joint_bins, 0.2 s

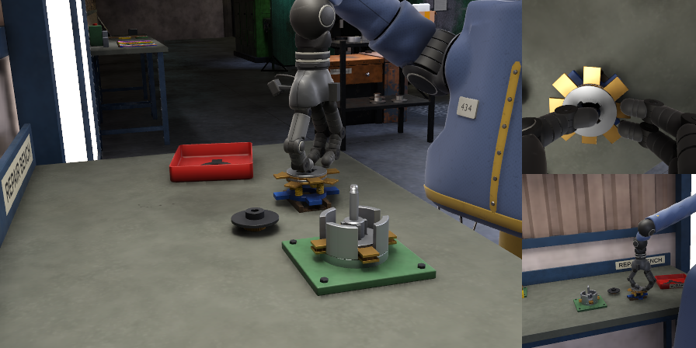R joints 132 21 -111 122 -65 30 -20, 588 0 58, 1 0 -100, -87 -49 -1, 25, tips 0 -25 159, 15 23 161, -15 22 161. Torso joints 466. Base. Camera 1172 902 347, -45 -85 -27, -88 48 -4

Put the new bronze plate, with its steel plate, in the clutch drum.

129 128 128 128 128 129 128 42 128 128 128 128 128 128 128 128 128 128 128 128 128
